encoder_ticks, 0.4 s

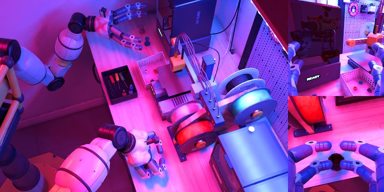R joints 114 14 -107 91 -93 62 -30, 826 39 132, 47 17 -87, 34 -94 0, 20, tips 29 -23 210, 29 22 210, -29 23 210, -29 -23 211. L joints 3 17 46 141 46 -64 80, 611 686 247, 99 10 3, 10 -100 0, 202, tips 29 117 235, 29 -117 235, -29 -117 235, -29 117 235. Torso joints 587. Camera 933 -525 1622, -13 50 -86, 98 21 -3
3340,2210,829,3084,986,2758,1710,20,29,-23,210,29,22,210,-29,23,210,-29,-23,211,2083,2244,2570,3654,2577,1319,2958,202,29,117,235,29,-117,235,-29,-117,235,-29,117,235,587

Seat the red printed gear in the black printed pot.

3361,2225,836,3116,970,2758,1734,43,29,-37,211,29,38,213,-29,38,213,-29,-38,214,2083,2245,2571,3655,2578,1319,2958,202,29,117,235,29,-117,234,-29,-117,234,-29,117,234,588
